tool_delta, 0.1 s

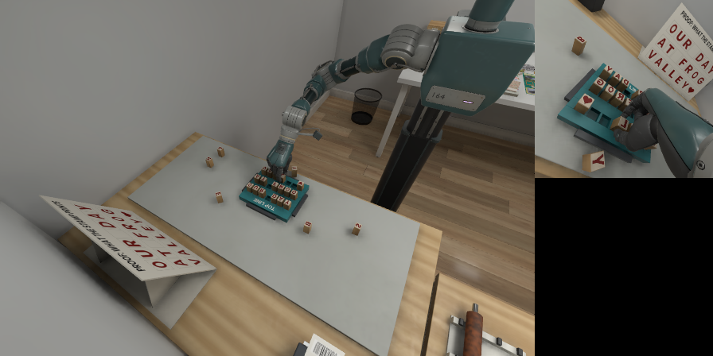R 28 694 637, -2 100 -4, -54 -4 -84, 8, tips 16 31 124, 16 64 125, 6 45 63, -11 43 56, -22 42 51. Base. Camera 1572, -3 74 67, 100 4 0

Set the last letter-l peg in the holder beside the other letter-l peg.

R499500499500500500503t500499500i501501500m500500500r500500500l501499500 B500500500
